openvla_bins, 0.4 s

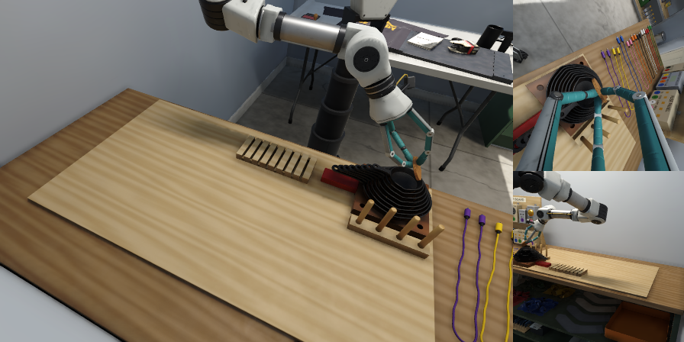R 381 -22 637, 56 73 39, 0 47 -88, 1, tips 0 -6 198, 9 5 199, -4 1 199. Base. Camera 596, 6 -68 -73

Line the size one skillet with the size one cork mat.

128 128 128 128 128 128 20 128 128 128 128 128 128 128 128 128 128 128 128
